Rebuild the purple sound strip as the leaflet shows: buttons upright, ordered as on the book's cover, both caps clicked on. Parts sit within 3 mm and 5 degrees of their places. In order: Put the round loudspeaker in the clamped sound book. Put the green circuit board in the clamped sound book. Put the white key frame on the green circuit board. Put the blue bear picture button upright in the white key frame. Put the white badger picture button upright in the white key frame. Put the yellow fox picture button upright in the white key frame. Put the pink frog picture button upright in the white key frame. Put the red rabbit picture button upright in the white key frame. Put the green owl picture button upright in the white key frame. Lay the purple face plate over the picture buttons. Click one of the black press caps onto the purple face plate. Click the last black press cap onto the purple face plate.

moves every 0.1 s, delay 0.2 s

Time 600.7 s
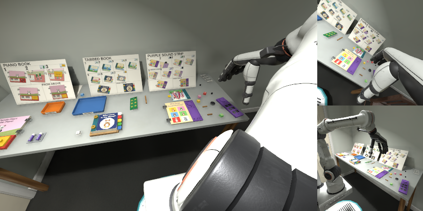C545 R581576355500600500481500598137t521485675i530648677m506649678r482650673l460647646e521532253

hold
Ri499500500m500498500
Ri497500500m500473498r500485502l500497502
Ri494500500m501437479r501441491l502469509
Ri493500499m502424446r502417458l509424494
Rm503447440r503432425l510415454
Rm502479458r502470436l506448436
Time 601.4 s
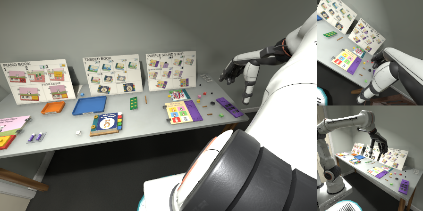C545 R581576355500600500481500598126t521485675i527648677m506615673r482624674l461637651e521532253

Rm501496485l501487452
Rm500499491r501500492l500501482
Ri500501500r501500497l501501492
R502501502t500506501i500496500
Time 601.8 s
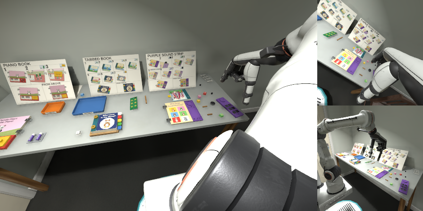C545 R581576355500600500482500598097t521484675i522643678m509562612r485557596l469554590e521532253

R506502506500501500500t500511501i500490500l501501497
R511503512500502500500t500513501i500488500m500500499
R514505516500503500500t500513500i500489500
R519507520500504500500t500512500i500488500
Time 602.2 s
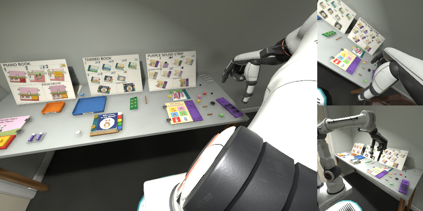C544 R583577357500600500482500598084t522493676i522635678m509562606r486557594l470555585e522532254

R522509524500504500500t500512500i500488500
R524511526500505499500t500513500i500489500
R523512527501505499500t500512500i500488494
R522512526501505499500t500510499i500488488
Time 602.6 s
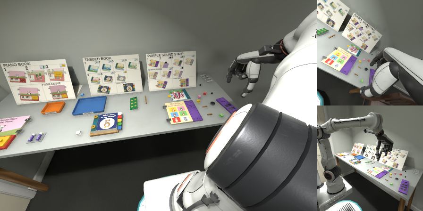C545 R592580366499600498488501599061t522509677i522620678m509562605r486557594l470555585e529531261

R522513526501505499500t500509493i501488480
R522514527501505499500t500510485i501491484
R521515527502505499500t500507486i501497492
R520516527502505499500i500499498
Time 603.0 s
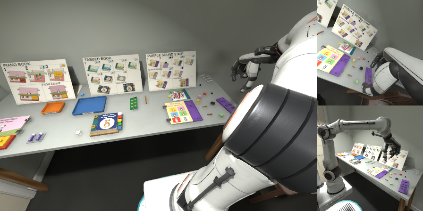C545 R602586378499600498495502600037t522524672i523602661m509562605r486557594l470555585e538531270

R520517526502504499500t501505491
R520518526502504499500t500504499i500496499m500500499r500501499l500500499
R519518526502505499500t501501497i500499500m501500500r499500500
R518519526502505499500t500500501i500498500m501500500
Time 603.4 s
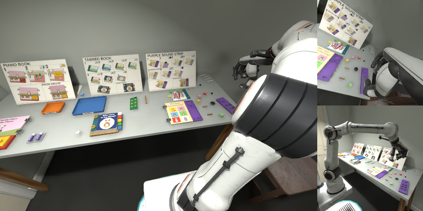C545 R611593389499600499502501600028t522532657i523600656m509562605r486557594l470555585e546533279

R517520526502505499500t501506497i501495499m500500497r500500497l500500498
R517520525502505499500t501501497i500501500m499500500r500501500l500500501
R516521525502504499500t501500498r500500501
R515523524503504499500t500498499m500500502r500500502l501500501
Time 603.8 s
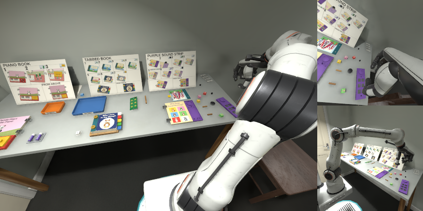C545 R619602401499600500509501600022t523535656i524595655m509562603r486557592l469555583e553536288

R515523523503504499500
R514525523503505499500
R512526522502504499500
R510527519502503498500
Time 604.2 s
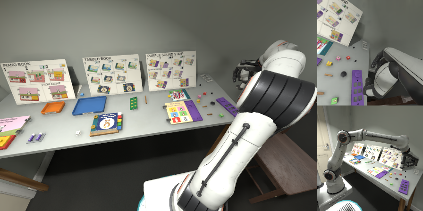C545 R625611410499600501514499599026t523534655i524599656m509562605r486557594l470555585e560541297

R508527515502503498500
R505526510502503499500
R503523505
R501517501
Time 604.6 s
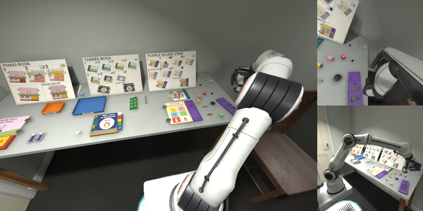C545 R630624419500600502520498598026t523534655i524599656m509562605r486557594l470555585e564546304

R500512499
R499507498
hold
hold
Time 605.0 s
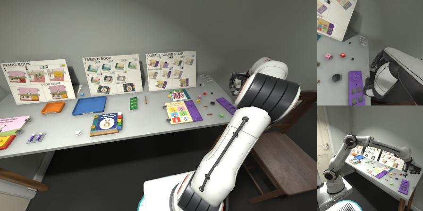C545 R631632420501600503520497598026t523534655i524599656m509562605r486557594l470555585e566547306

hold
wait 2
R499497498
hold
R499498499
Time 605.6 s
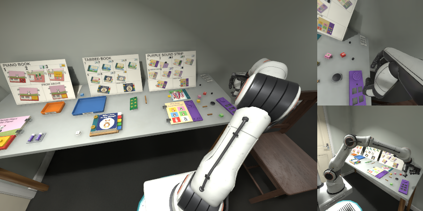C545 R631632420501600504521496598026t523534655i524599656m509562605r486557594l470555585e566547305

hold
hold
B500502500
B499511500
B497526500
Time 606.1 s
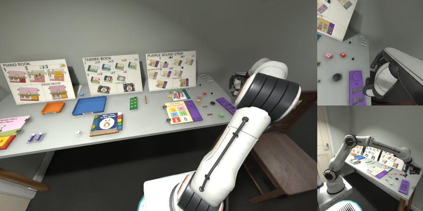C545 R630632420501600504521496598026t523534655i524599656m509562605r486557594l470555585e566547305

B494540500
B493547500
B494544500
B496534500
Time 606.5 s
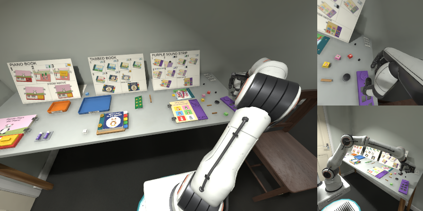C545 R630632420500600504520496598026t523534655i524599656m509562605r486557594l470555585e568547306

B498517500
hold
hold
hold
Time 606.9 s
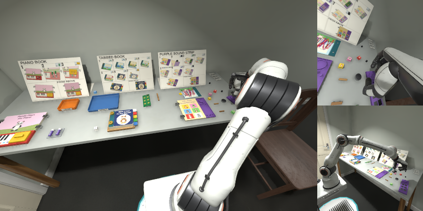C545 R631631420501600504521496598026t523534655i524599656m509562605r486557594l470555585e566547305

hold
R498511499
R498523499
R497530499
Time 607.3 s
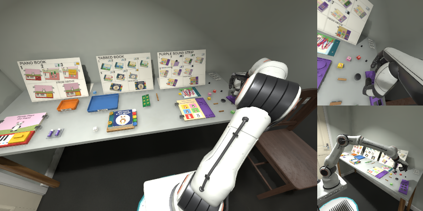C545 R630632420501600504521496598026t523534655i524599656m509562605r486557594l470555585e566547305

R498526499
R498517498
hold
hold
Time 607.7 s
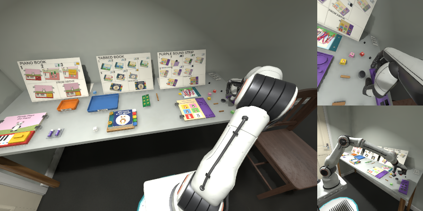C545 R630643420501600503520497598026t523534655i524599656m509562605r486557594l470555585e567549307

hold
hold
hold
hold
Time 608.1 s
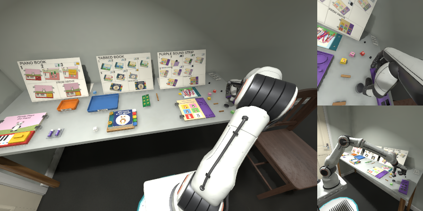C545 R630644420501600504520496598026t523534655i524599656m509562605r486557594l470555585e567549307

R498500486
R497501472
R497500466
R497500470
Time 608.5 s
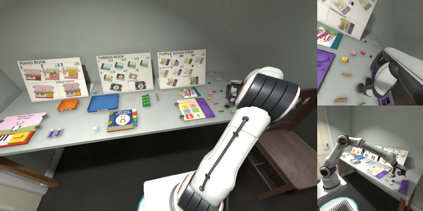C545 R629645416501600504520496598026t523534655i524599656m509562605r486557594l470555585e566548306

R498501481
R499500493
hold
R499499500
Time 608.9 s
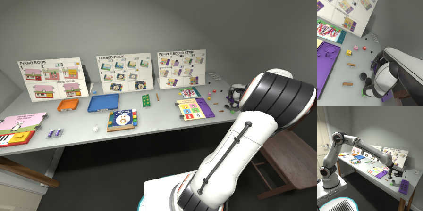C545 R629645406501600505521495598026t523534655i524599656m509562605r486557594l470555585e563543299

R499500499
R498506499499500500500
R498513500498500500500
R497517501497500501500
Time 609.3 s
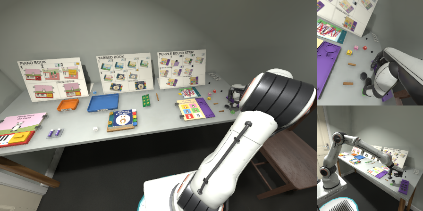C545 R629646406501600504521496598026t523534655i524599656m509562605r486557594l470555585e563543299

R498516500
R498513499499500500500
R499510499
R499508500
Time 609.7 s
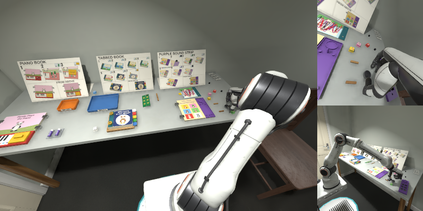C545 R628653406500600500521500598026t523534655i524599656m509562605r486557594l470555585e565545302

R500508499
R499508499
R499507499
R499504499
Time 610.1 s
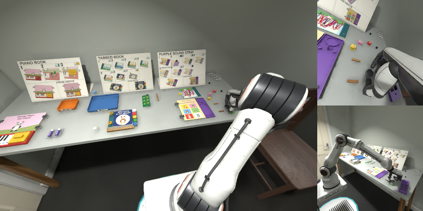C545 R628657406500600500521500598026t523534655i524599656m509562605r486557594l470555585e566546303

hold
hold
R500502499
R500503500
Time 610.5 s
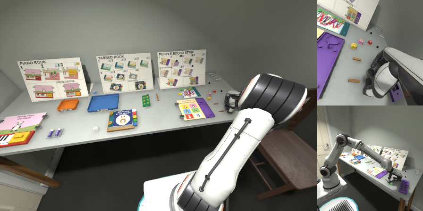C545 R628659406500600500521500598026t523534655i524599656m509562605r486557594l470555585e567546303

Ri499501501
R499503499
Ri499502502
hold
R500502499
R501500500501500500500i499503502
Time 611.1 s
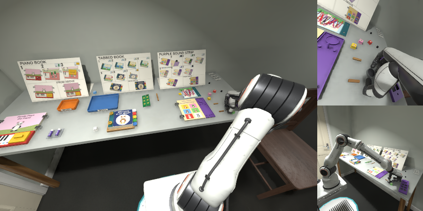C545 R628659407500600501521499598026t523533654i524598655m509562605r486557594l470555585e567546304

R502498500503500499500t501501501
Ri499503502
hold
Rt500500499
Rt501506499i501497499
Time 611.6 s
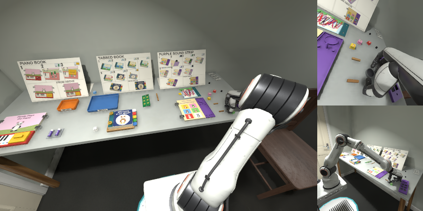C545 R628659407501600503520496598026t524534655i523601657m509562605r486557594l470555585e567546303

hold
Ri500497499
Rt500502500i501495500
Ri500495500
Ri501495500
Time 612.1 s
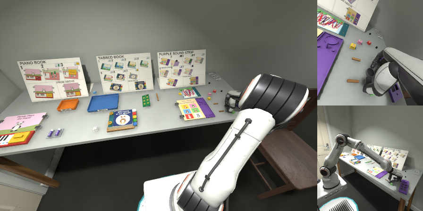C545 R628659407501600503520497598019t525540654i524598657m509562605r486557594l470555585e567546303

Rt500498500i500499499
Rt500502499i501497498m500500497r500500497l500500498
Rt500505498i501495497m500499495r500500496l501500496
Rt500506498r500500496
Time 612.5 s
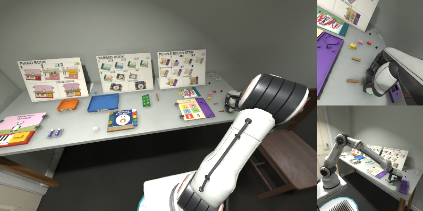C545 R628659407501600503520497598018t524539655i524594657m509562605r486557594l470555585e567546303

Rt500507498i500494499m500500495r500500496l501501496
Rm500500495r500500496l501501496
Rm500500496r500501496
Rt501507498i501493498m500500496r500501496l500501497
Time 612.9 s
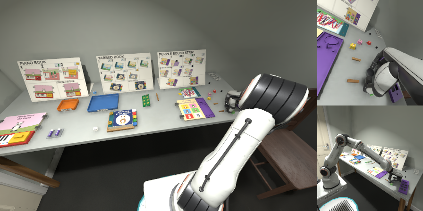C545 R628659407501600503520497598016t524540654i524593655m509561600r486557589l470556580e567546303

Rm500500496r500501496l500501497
R500494500m500500496r499501496l500501497
R500486500m500501497r499501497l500501497
R495475501
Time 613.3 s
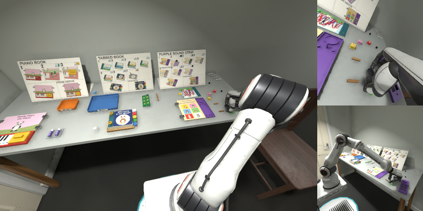C545 R628659407501600503520497598015t524541654i524593656m509561594r486558584l470557576e567546303

R487466503m500502498r500502498l500501498
R475464507
R461470511500499500500
R451482514r499502499
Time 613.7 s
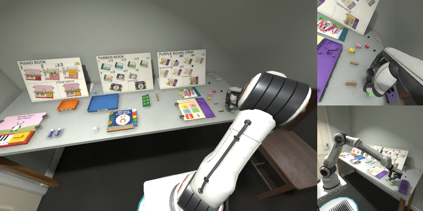C545 R626650408501600504521496598016t524541654i524593656m509563590r486559580l469559573e563544300

R448491516500499500500
R446498516
R448503516
R452510514500499501500
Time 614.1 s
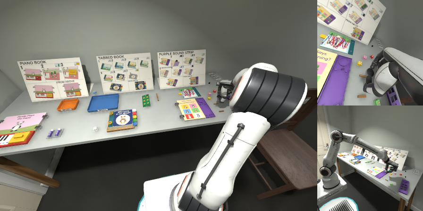C545 R607641414501600504520496598016t524541654i524593656m509564589r485561579l469559572e554539297

R460518511
R473523507
R488521503
R497513501501499500500
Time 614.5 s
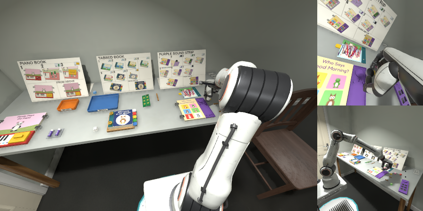C545 R587645420501600503519496598016t524541654i524593656m509564589r485561579l469559572e548538299

R500505499
hold
hold
R500499499
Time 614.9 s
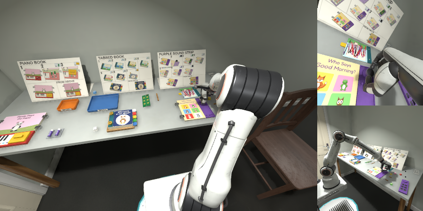C545 R584652421501600504518496598016t524541654i524593656m509564589r485561579l469559572e548539301

hold
hold
R500500499
hold
hold
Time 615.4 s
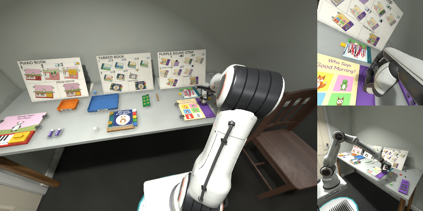C545 R584652421501600504518496598016t524541654i524593656m509564589r485561579l469559572e548539301

hold
R499501503499498500500
R499504505498496500500
R499507504
R500508500
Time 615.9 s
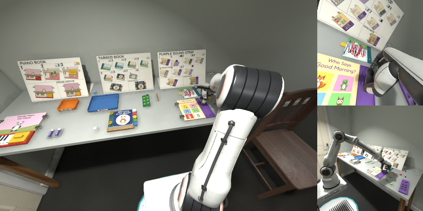C545 R584652421501600504518496598016t525541654i524593656m509564589r485561579l469559572e549540302

R500506499
R501503499
hold
hold
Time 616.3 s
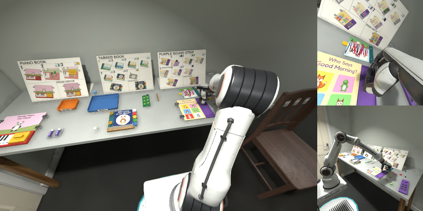C545 R583655422501600502515498599016t526541654i524593656m509564589r485561579l469559572e550541304

R501499499501499500500
R501500498502499500500
hold
hold
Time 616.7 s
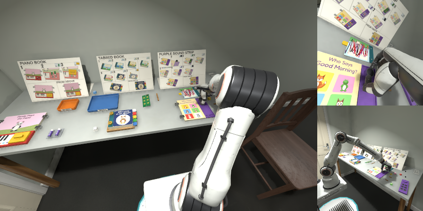C545 R583656422501600502514498599016t526541654i524593656m509564589r485561579l469559572e550541304

R502500499
R501501499
R501501499
R501501499
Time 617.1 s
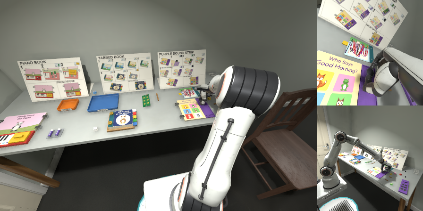C545 R584656422501600503514497599016t526541654i524593656m509564589r485561579l469559572e550541304

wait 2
Rt499503499i501496499
Rt500501500i500499500
Rt500499500i500501500
Rt499499500i499502500
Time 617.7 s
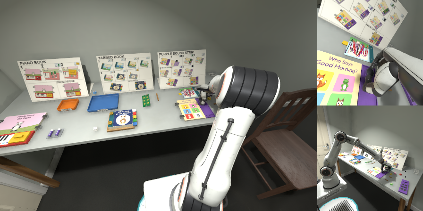C545 R584656422501600503514496599016t527541654i524593656m509564589r485561579l469559572e550541304

Rt499498500i500502500
Rt499497500i500502499
Ri500502500
Rt499496501
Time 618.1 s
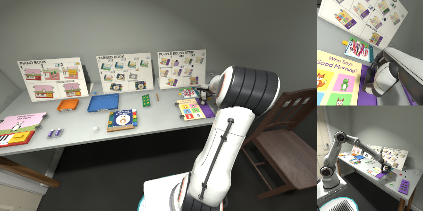C545 R584656422501600503514497599019t527540653i524595656m509564589r485561579l469559572e550541304

Rt498496501
Rr501500500l499500500
hold
Rt498498500
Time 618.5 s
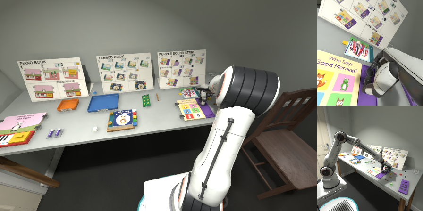C545 R584656422501600503514497599022t527537654i524596656m509564589r485561579l469559572e550541304

hold
R501492499t497499500r499500500l501500500
R501478499
R498467500t496494503i499505502m500499505r500498503l502498503
R493466500501503500500t495492507i498507505m500499508r500497509l502497505
R486475499501505500500t497495506m500500508r500499507l501498508
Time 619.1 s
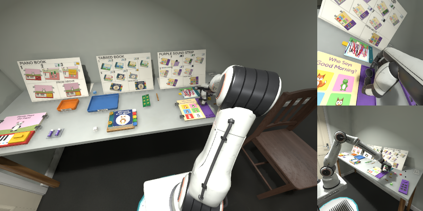C545 R584653422501600503514497599024t526535654i524597656m509564589r486561579l468559572e549540303

R481483499500505500500t498499503m500500509r500499504
R480489500500504500500t500501500m500499507r500500503l500500503
R481492500500504500500m500499506l501500502
R481495499501505500500t501500500r500500503l501500502
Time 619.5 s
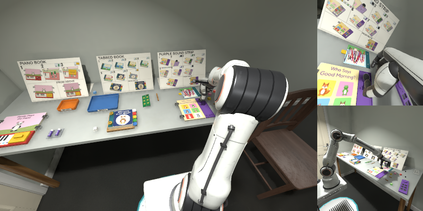C545 R579642422501600505520495598034t521528660i522604661m509563599r486559587l469556580e545537297

R482496499501505500500r500500503l501500502
R483497499500504499500r500500503l500500503
R483497500500504500500
R483498500500504500500r500499502l500499502
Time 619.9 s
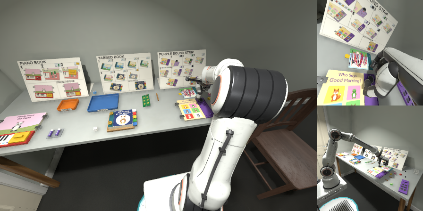C545 R571640422501600506527494596033t522529660i522604661m509562605r486558591l470556582e542536294

R484498499501505500500
R483498499501505500500
R483498499501505500500
R483499500500505499500
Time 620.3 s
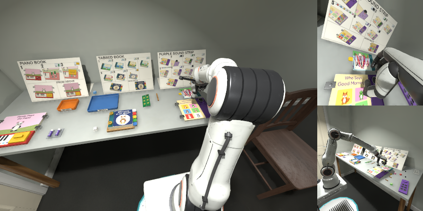C545 R564639422502600506533494594033t522529660i522604661m509562605r486557593l469555585e539535293

R482500499500505499500
R480500499501506500500
R479500499501507500500
R476499500501508499500
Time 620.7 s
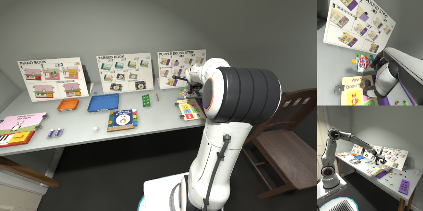C545 R557639423504600507540492591033t522529660i522604661m509562605r486557594l469555585e536535292

R472499500501510499500
R469499499501511499500
R464500499501513499500
R459500500501514499500
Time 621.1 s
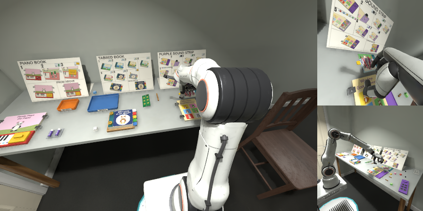C545 R546639423505600508552490585033t522529660i522604661m509562605r486557594l469555585e533535293

R459500500501515499500
R460500499501515499500
R460500500501514499500
R460500500500514499500
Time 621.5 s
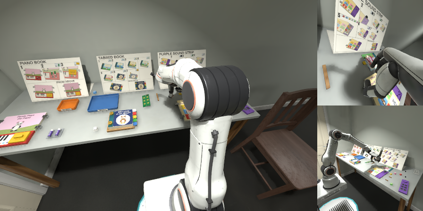C545 R532638423508599510566487574033t522529660i522604661m509562605r486557594l469555585e527537298

R461501500500514499500
R460501500500514499500
R460501500500513498500
R460501500499513499500
